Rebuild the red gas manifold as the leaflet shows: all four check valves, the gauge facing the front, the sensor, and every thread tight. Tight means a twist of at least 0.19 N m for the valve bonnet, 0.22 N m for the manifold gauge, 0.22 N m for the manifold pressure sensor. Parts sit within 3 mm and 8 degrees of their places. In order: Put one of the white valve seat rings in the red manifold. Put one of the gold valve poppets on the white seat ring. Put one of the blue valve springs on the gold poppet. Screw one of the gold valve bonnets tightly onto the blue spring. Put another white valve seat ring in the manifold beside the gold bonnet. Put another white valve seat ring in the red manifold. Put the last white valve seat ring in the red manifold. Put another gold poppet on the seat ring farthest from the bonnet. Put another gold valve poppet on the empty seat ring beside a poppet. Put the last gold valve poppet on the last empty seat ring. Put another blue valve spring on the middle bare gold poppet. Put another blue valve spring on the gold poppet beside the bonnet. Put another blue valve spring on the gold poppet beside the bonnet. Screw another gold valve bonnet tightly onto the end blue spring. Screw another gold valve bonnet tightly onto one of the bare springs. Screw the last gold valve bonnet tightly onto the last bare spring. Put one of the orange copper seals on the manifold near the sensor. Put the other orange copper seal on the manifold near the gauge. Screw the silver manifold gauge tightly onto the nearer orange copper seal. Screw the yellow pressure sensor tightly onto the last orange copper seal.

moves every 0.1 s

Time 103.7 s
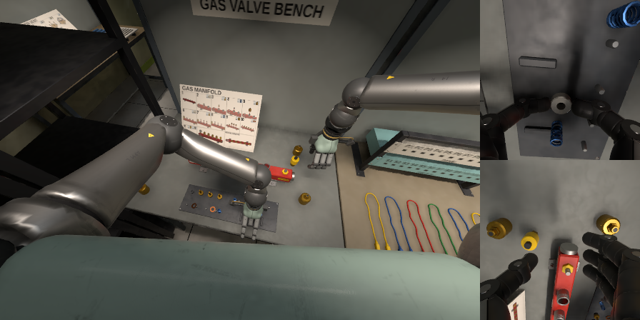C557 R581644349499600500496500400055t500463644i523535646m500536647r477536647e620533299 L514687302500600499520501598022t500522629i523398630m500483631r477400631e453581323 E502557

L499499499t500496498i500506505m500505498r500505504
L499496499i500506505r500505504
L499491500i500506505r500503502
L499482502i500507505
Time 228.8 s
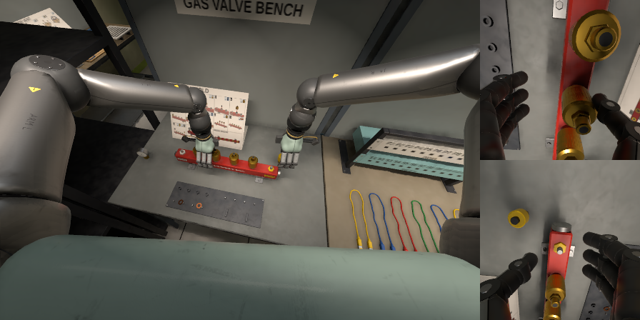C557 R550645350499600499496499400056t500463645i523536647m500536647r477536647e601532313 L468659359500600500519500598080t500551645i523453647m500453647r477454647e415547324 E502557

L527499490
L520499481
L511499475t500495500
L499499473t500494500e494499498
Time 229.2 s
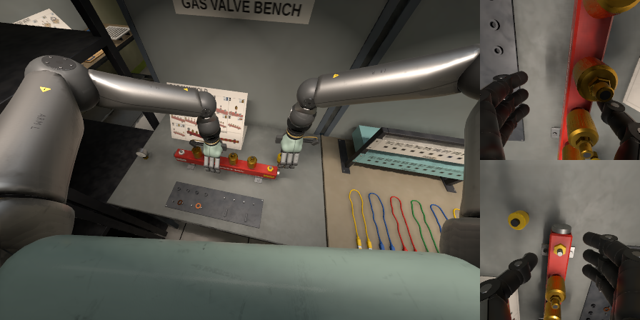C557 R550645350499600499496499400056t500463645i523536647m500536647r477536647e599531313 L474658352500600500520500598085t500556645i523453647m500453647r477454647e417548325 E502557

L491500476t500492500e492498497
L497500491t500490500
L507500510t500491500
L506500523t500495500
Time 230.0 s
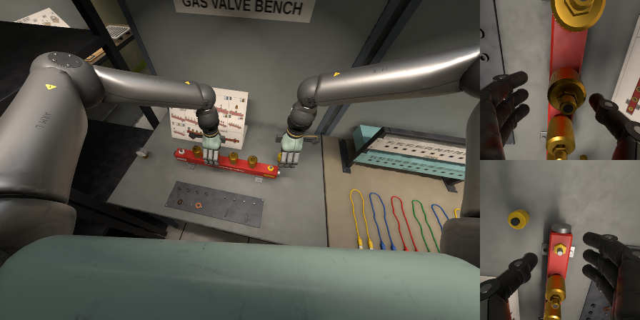C557 R550644350499600499496499400056t500463645i523536647m500536647r477536647e600531312 L472658363500600499520501598076t500546645i523453647m500453647r477454647e421547326 E502557

L493499508
L497499504
hold
hold
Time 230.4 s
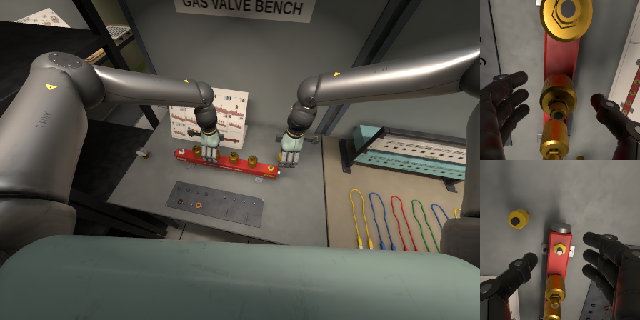C557 R550644350499600500496499400056t500463645i523536647m500536647r477536647e600531313 L471658365500600500520500598077t500548645i523453647m500453647r477454647e421547326 E502557

hold
hold
L499499499500477500500t500498500i500501500m500501500r500502500
L498500499500453500500t500495500i500505500m500505500r500505500e498511500
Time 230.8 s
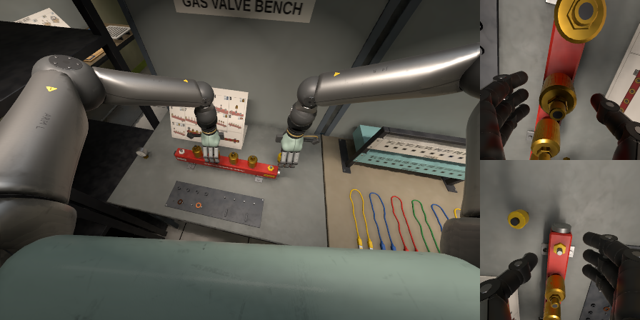C557 R550644350499600499496499400056t500463645i523536647m500536647r477536647e600531313 L470658365500600500496500600076t500547645i523454647m500453647r477454647e420548326 E502557

L498501498500445499500t500492500i500508500m500508500r500509500
L499500498500444499500t500495500i500505500m500510500r500505500
L499499498500443500500t500495500i500505500m500505500r500505500
L499499498500445500500t500495500i500505500m500504500r500504500
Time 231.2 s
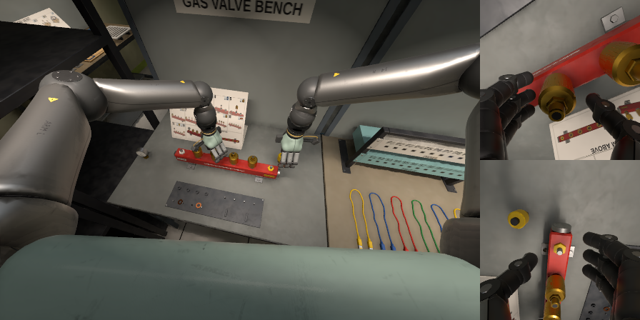C557 R550644350499600499496499400056t500463645i523536647m500536647r477536647e600531313 L470658364500600500422500563061t500541645i523461647m500462647r477461647e418554325 E502557

L500499497500445499500t500492500m500503500r500504500e499511500
L500499497499444499500t500499500i500501500m500501500r500501500
L500499497499444500500t500496500i500503500m500503500r500502500
L500500497500444500500t500501500i500501500m500501500r500501500e503503501
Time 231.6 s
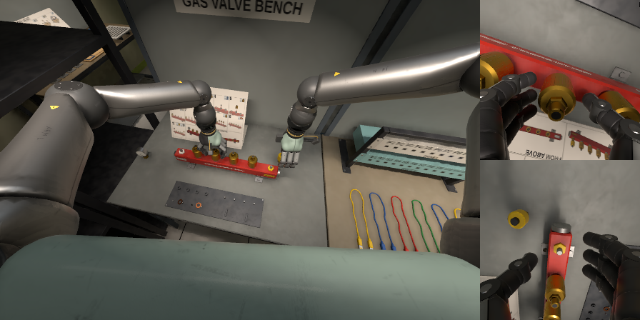C557 R550644350499600499496499400056t500463645i523536647m500536647r477536647e600531313 L470658364500600499401500484055t500537645i523464647m500464647r477464647e416559324 E502557

L500499498500444500500
L501498498500444499500m500499500e503498502
L501500497500443499500
L501499498500444500500e502500500
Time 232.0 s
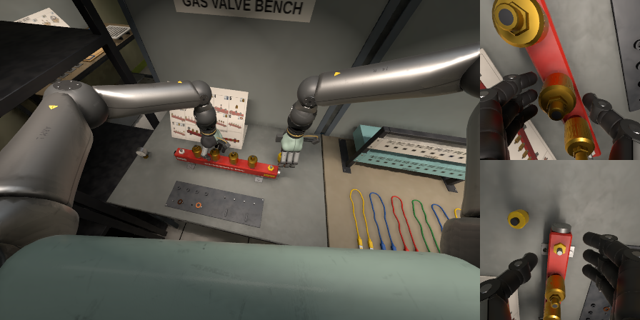C557 R550643350499600499496499400056t500463645i523536647m500536647r477536647e600531313 L470658363500600500448500415056t500537645i523464647m500464647r477464647e415559324 E502557

L500500498499444500500e504500501
L502499499500448500500
L501499498500467500500
hold
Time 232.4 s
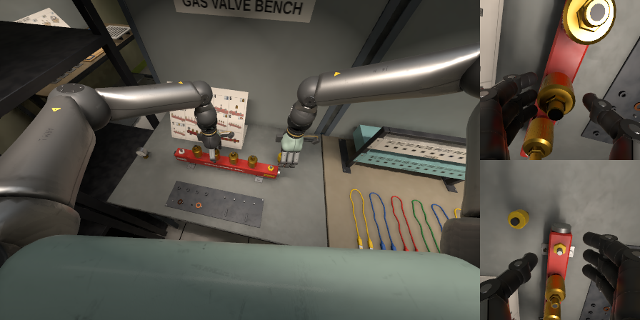C557 R550644350499600499496499400056t500463645i523536647m500536647r477536647e600531313 L470658363500600499506499400056t500538645i523464647m500464647r477464647e416561324 E502557

hold
hold
Lt500497500i500504500m500504500r500504500
Lt500493500i500507500m500507500r500507500
Lt500490500i500510500m500510500r500510500
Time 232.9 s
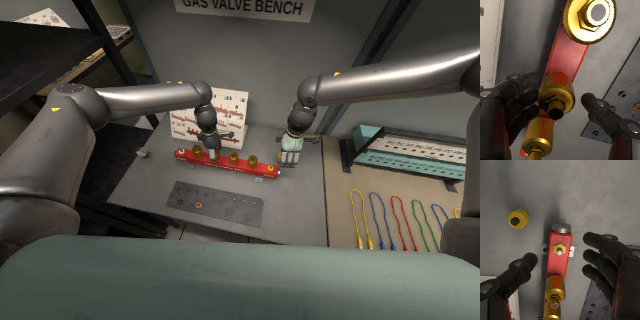C557 R550644350499600499496499400056t500463645i523536647m500536647r477536647e600531313 L470658363500600500506500400049t500534645i523469647m500467647r477469647e416560324 E502557

Lt500488500i500511500m500500499r500511500
Lt500498499i500501499m500502499r500501499
Lt500492497i500503498m500507498r500502498
Lt500484494i500506497m500513497r500506497
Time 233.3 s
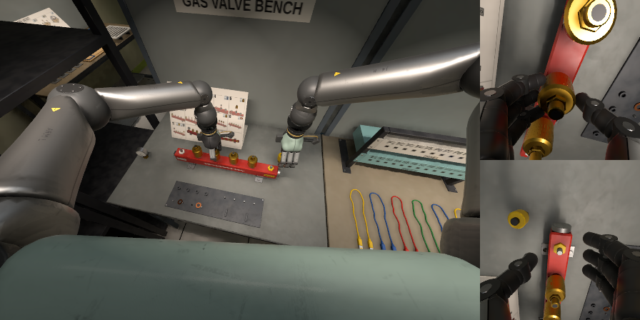C557 R550644350499600499496499400056t500463645i523536647m500536647r477536647e600531313 L470658363500600500505500400041t500526644i523475646m500468647r477475645e416560324 E502557

L500499499500504500500t500486496m500512498r500506499
L499499499500524500500t500486496i500507499m500516497r500507499
L498499499500545500500t500483495i500508499m500518497r500506500e502489501
L498499500500555500500t500483494r500506499
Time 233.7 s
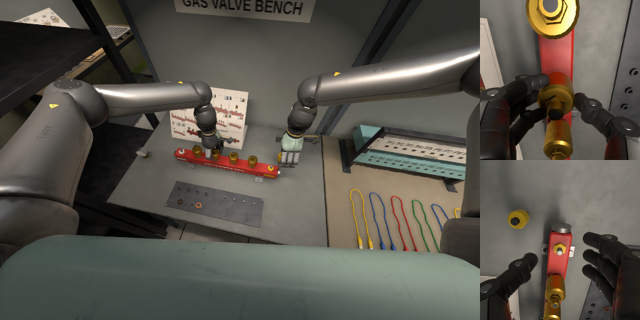C557 R550644350499600499496499400056t500463645i523536647m500536647r477536647e600531313 L470658363500600499460500408038t500524644i523478645m500468647r477480645e416558324 E502557

L498499500501557500500t500480493i500509498m500519496r500507499
L499499500501557500500t500477491i500510497m500521495r500508498
L499499500500557501500t500475489i500511496m500522494r500509497e510486504
L499499500500557501500t500473488i500513496m500524493r500510496
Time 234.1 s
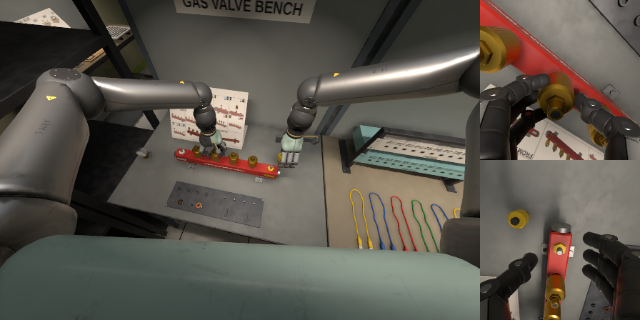C557 R550644350499600499496499400056t500463645i523536647m500536647r477536647e600531313 L470659364500600500404500471038t500524644i523479645m500469647r477481645e417554325 E502557

L499499500500558501500m500524494
L500499499500558501500r500510497e511487503
L500499499500557501500
L500498499500557500500
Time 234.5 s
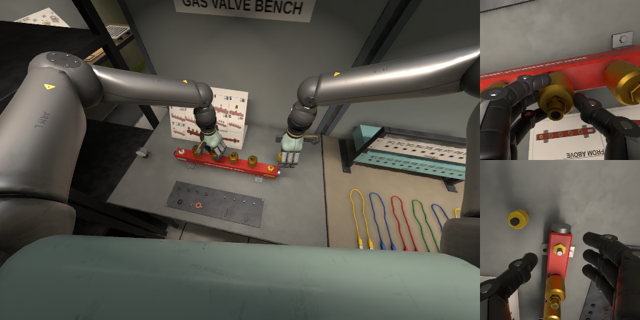C557 R550644350499600499496499400056t500463645i523536647m500536647r477536647e600531312 L470658364500600499416500554037t500524643i523481645m500469647r477481645e420547326 E502557

L500498499500557500500e511485502
L500498498501558501500
L500498498501557501500e512492502
L499498497501557501500i500510497e507496501
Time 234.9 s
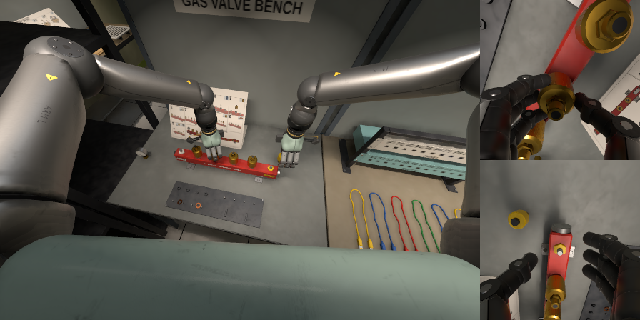C557 R550644350499600499496499400056t500463645i523536647m500536647r477536647e600531312 L471658365500600499487501599037t500524644i523481645m500469647r477481645e424541326 E502557

L499498497501557501500e505500501
L499498497500558501500e502503501
L499498497500557500500e502502501
L498498496501556500500e500501500
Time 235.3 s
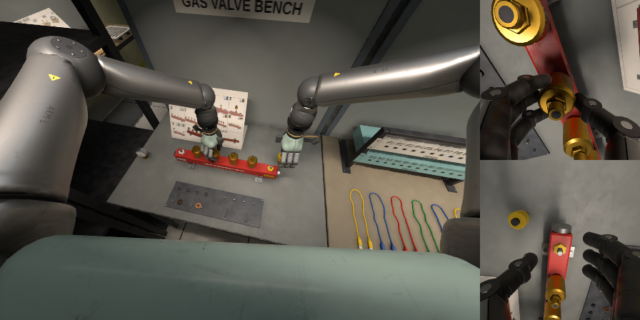C557 R550644350499600499496499400056t500463645i523536647m500536647r477536647e600531312 L471658364500600499568501574037t500524644i523481645m500469647r477482645e425541326 E502557

L498498496501554500500e499503500
L497498497501543500500e499503500
L497498498501530500500e499502500
L496498499501515500500i500513496r500503498
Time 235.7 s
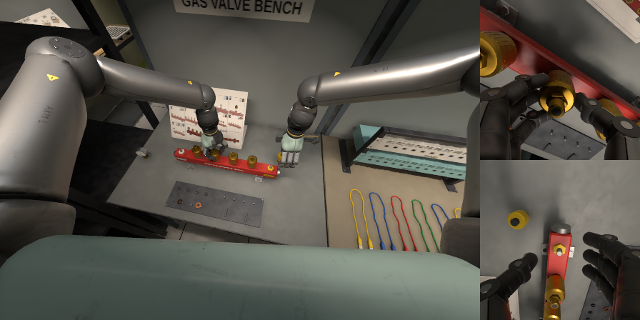C557 R550643350499600500496500400056t500463645i523536647m500536647r477536647e600531313 L472658364500600499596500527037t500524644i523478646m500469647r477488643e424541327 E502557

L496498501500506500500i500516495m500524493r500500499
L496498501500502500500
hold
L496498501501504500500
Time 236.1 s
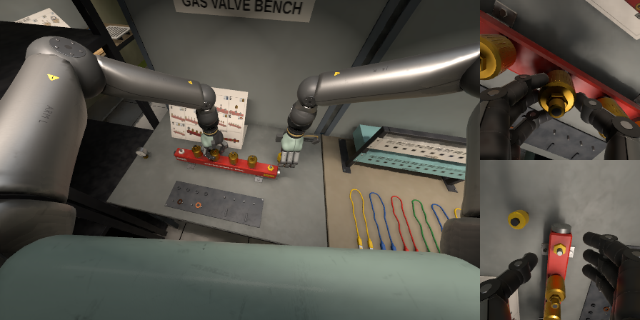C557 R550643350499600499496499400056t500463645i523536647m500536647r477536647e600531313 L472658364500600499597500525037t500524644i523478646m500470647r477488643e424541327 E502557

L496498500501520500500e498504500
L496498500501536500500r500499501e499502500
L496498500500536500500e500500500
L496498501500528500500i500518494r500494502e498504500
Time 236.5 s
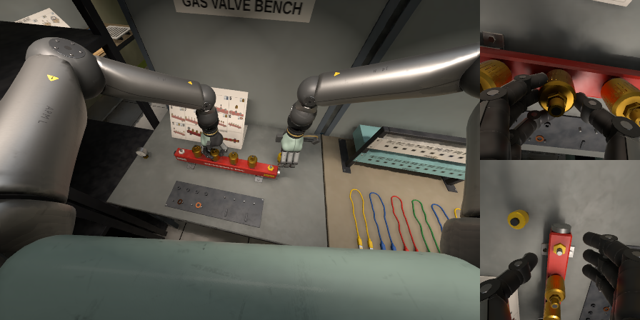C557 R550644350499600499496499400056t500463645i523536647m500536647r477536647e600531313 L471658363499600499598500482037t500524644i523477646m500470647r477488643e424541327 E502557

L497498502501516499500e498505500
Lr500499500
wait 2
Lt500479492i500512496m500518496
Lt500493498i500504499m500506499
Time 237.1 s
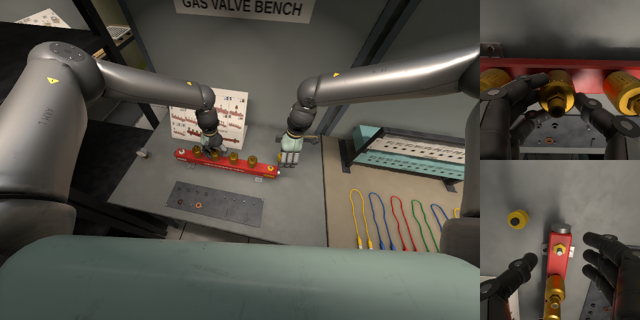C557 R550644351499600499496499400056t500463645i523536647m500536647r477536647e600531313 L471659363500600499597500474037t500524644i523478646m500470647r477486644e423543327 E502557

Lt500501500i500499500m500499500
Lr500499500
L498496501500501500500i500499500m500499500r500498500
L499491501t500499499i500499500m500499500r500497500
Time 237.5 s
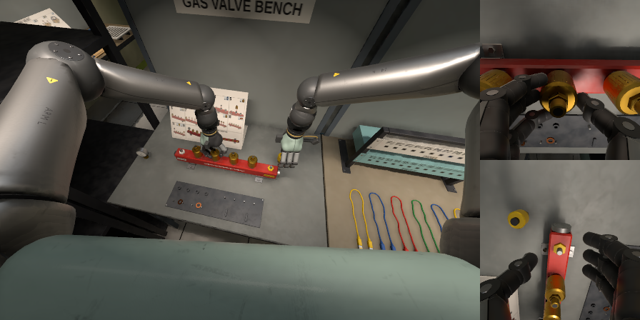C557 R550644351499600499496499400056t500463645i523536647m500536647r477536647e600531313 L471658363500600499596500473042t500528644i523476646m500468647r477486644e423543327 E502557

L499478500t500501499i500497500m500497500r500495500
L499466500t500505500i500492500m500494500r500488501
L499471498t500510500i500489500m500492499r500482502
L499483498t500508501m500495499
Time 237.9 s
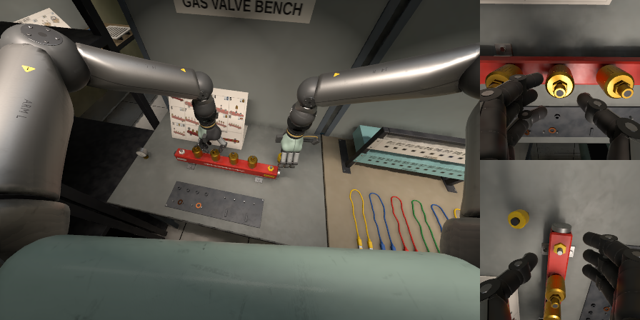C557 R550644350499600499496499400056t500463645i523536647m500536647r477536647e600531313 L471647364500600500596500473051t500532644i523469646m500463647r477474645e421536325 E502557

L500493499m500499499r500490501
Lm500501500
L500499499m500502500
Lt500501500m500503500
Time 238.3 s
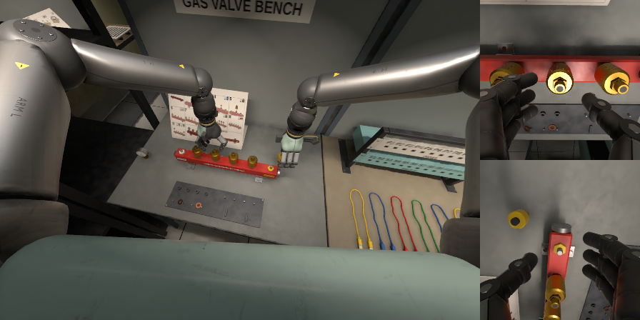C557 R550644350499600499496499400056t500463645i523536647m500536647r477536647e600531313 L471646364500600499596500473057t500537645i523465646m500462646r477465646e421535325 E502557

Lm500502500
hold
Lt500503501i500496501m500499501r500496501
Lt500512503i500482502m500489502r500482502
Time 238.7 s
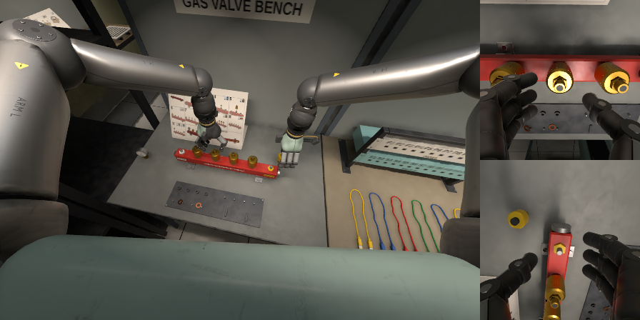C557 R550644350499600499496499400056t500463645i523536647m500536647r477536647e600531313 L471646364500600499596500473057t500538645i523464647m500463647r477464646e421535325 E502557

Lt500522504i500461499m500476503r500462500
Lt500531501i500447488m500469500r500447488
Lt500528498i500454482m500474498r500458485
Lt500519496i500477488m500485497r500472484
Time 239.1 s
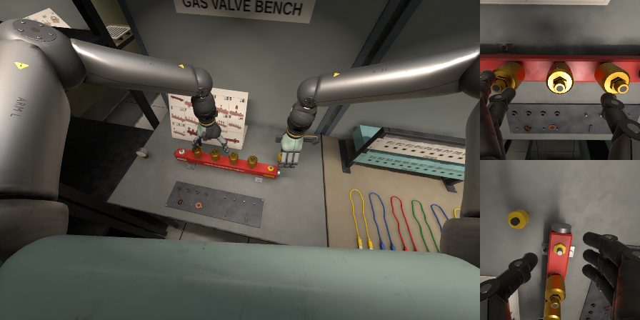C557 R550644350499600499496499400056t500463645i523536647m500536647r477536647e600531313 L471646364500600499596500473116t500566648i523411639m500432648r477412640e421535325 E502557

Lt500510497i500489492r500486490
Lt500504498i500493495
Lr500496497
R508499498 L499497496500497500500t500498500i500497497m500503500
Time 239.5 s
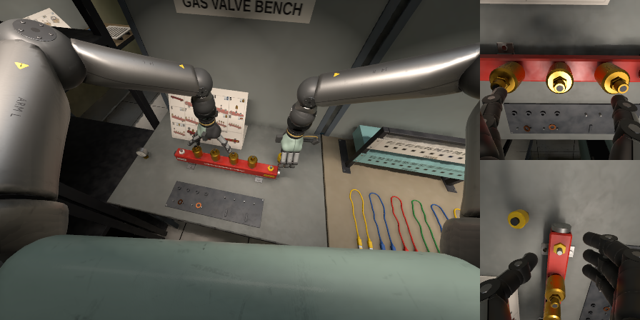C557 R550644350499600499496499400056t500463645i523536647m500536647r477536647e600531313 L471646364500600499596500473126t500575645i523398630m500426647r477398630e421535325 E502557

R523499498 L497493490500492500500t500494500m500507500
R540499497e532511483 L494491482500486500500t500491500m500509500
R556499496e541512475 L492493473500480500500t500489499m500510499
R559499496e538513474 L490497465500475500500t500491499m500510499
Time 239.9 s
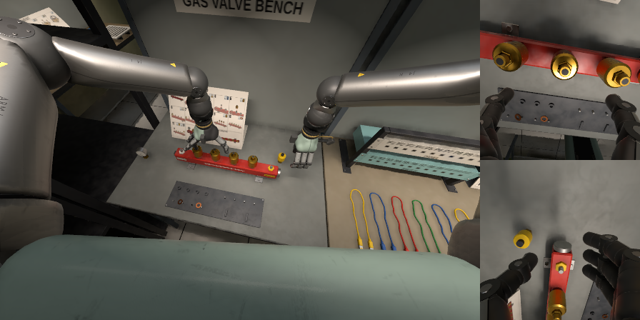C557 R567643349499600499496499400056t500463645i523536647m500536647r477536647e613533305 L469642357500600499600500493111t500566645i523398629m500437647r477397629e415534322 E502557

R551499497e530511477 L488502461500472500500t500492500m500510500
R533500497 L485509460500471500500t500494500m500510500
R513499498 L484514461499469500500t500494500m500511500
L485517463499469499500t500493500m500511498
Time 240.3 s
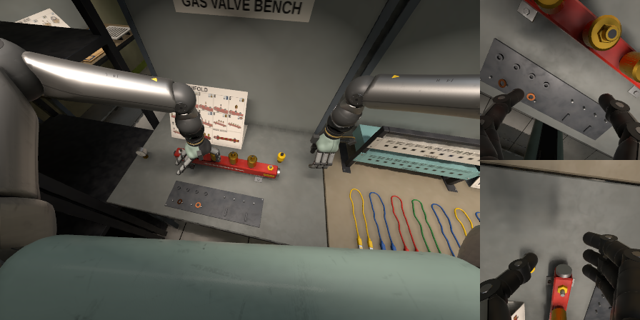C557 R582643349499600499496499400056t500463645i523536647m500536647r477536647e622536298 L463645340500600500593500537090t500558645i523398629m500450646r477397629e403538319 E502557

L487521465500470499500t500492499m500511493e486515494
L488525465500470500500t500492499m500511489e488518495
L490527468500470500500t500491499m500511487e489523495
L491530470499469500500t500491496m500510491e491525495
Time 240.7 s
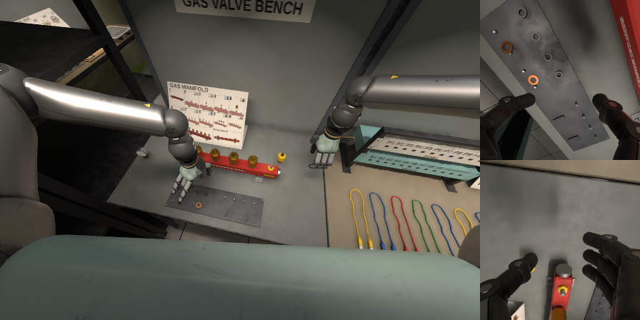C557 R582643349499600499496499400056t500463645i523536647m500536647r477536647e622536298 L458656325500600500567500574066t500549645i523398629m500465636r477397629e397546316 E502557

R500499499 L491531473499469500500t500491492m500510495
L492533476500471500500t500491489m500503498
L492533479500473500500t500491487m500503499
L494528484500476500500t500491491m500503500
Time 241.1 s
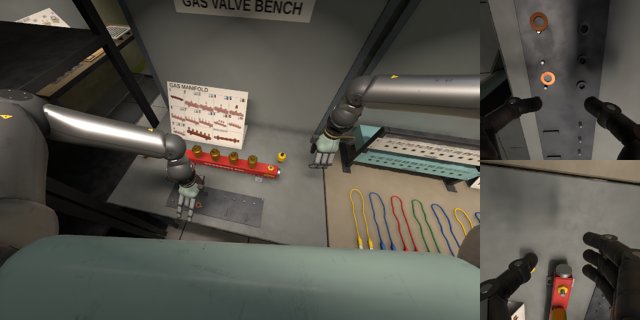C557 R582643349499600499496499400056t500463645i523536647m500536647r477536647e622536298 L455671315500600499528501596046t500536634i523398629m500473631r477397629e394558313 E502557

L496524487500480500500t500491495
L498516492501487500500t500495501m500501500
L499506496t500500503i500501501m500508497r500501501
L500500499500499499500t500497500i500499500m500501500r500501500
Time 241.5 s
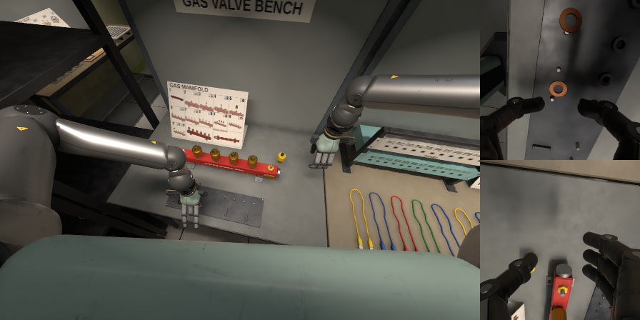C557 R582643349499600499496499400056t500463645i523536647m500536647r477536647e622536298 L453678312499600500507500600035t500529630i523398629m500477630r477397629e393564312 E502557

L500499499t500497499m500499501
L500499499500500500500r500499499
Li500501501r500498498
Lm500499500
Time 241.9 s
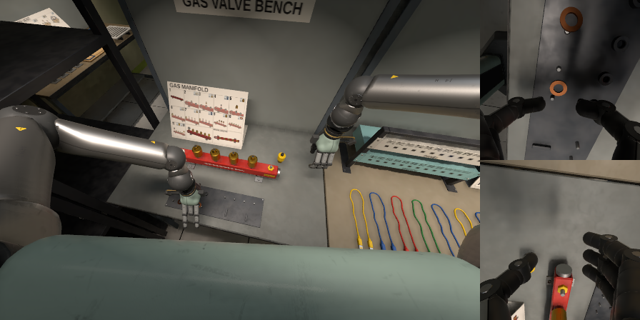C557 R582643349499600499496499400056t500463645i523536647m500536647r477536647e622536298 L454678312500600500507500600033t500527629i523397629m500476631r477401632e393564312 E502557

L499503499r500496496
L499510497r500496496
L499514496e506507502
L500515497
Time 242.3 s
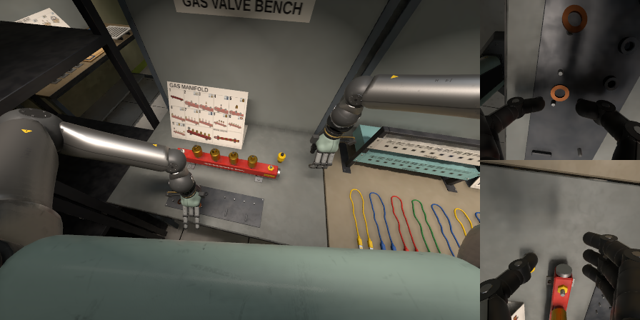C557 R582643349499600499496499400056t500463645i523536647m500536647r477536647e622536298 L453682311500600499507501600033t500527629i523397629m500476631r477401632e394566312 E502557

L500513499
L500510499
L500506499
hold
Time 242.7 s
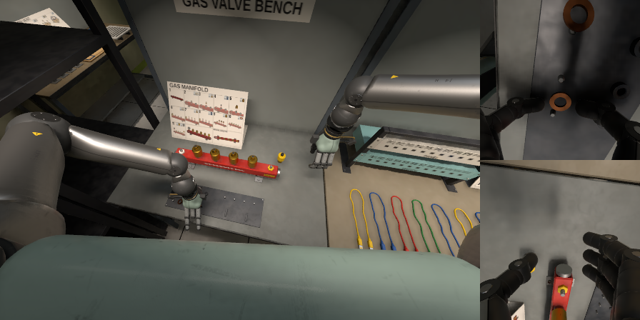C557 R582644349499600499496499400056t500463645i523536647m500536647r477536647e622536298 L454687311500600499507501600033t500526629i523397629m500476630r477401632e395569312 E502557

hold
Lt500497500m500503500
L499501499500499500500t500495500m500504500
hold
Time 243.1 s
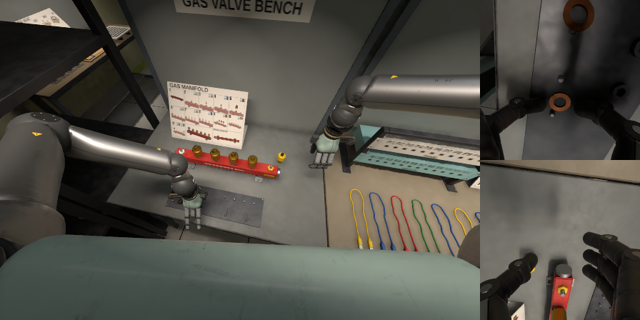C557 R582644349499600499496499400056t500463645i523536647m500536647r477536647e622536298 L453687311500600500507500600028t500524628i523397629m500478630r477401632e395569312 E502557

L499501498500500500500m500504501
Lt500497501m500504501
L499500498m500504501
Lt500497500m500504500
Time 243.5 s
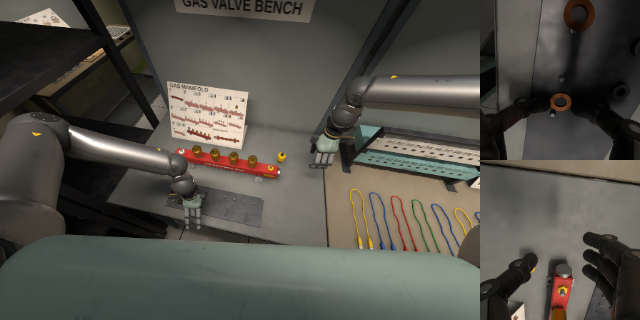C557 R582644349499600499496499400056t500463645i523536647m500536647r477536647e622536298 L453686311500600500507500600021t500521629i523397629m500483630r477401632e395569312 E502557

Lt500497500m500505500
Lt500496500m500505500
Lt500500499m500502499r500497497
L499497499t500498498i500503503m500505497r500499500
L499493498i500507506r500503502
